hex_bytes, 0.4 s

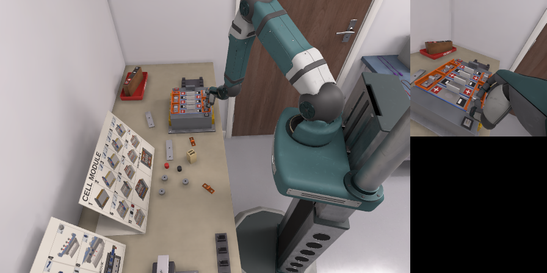R -2 809 952, -44 90 -2, -3 1 100, 0, tips 18 35 106, 19 56 108, 6 44 63. Base. Camera 936, -1 74 67, 100 1 0

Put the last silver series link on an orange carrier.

7F8A918647C7822880FFF800800800800800800800800800800800800
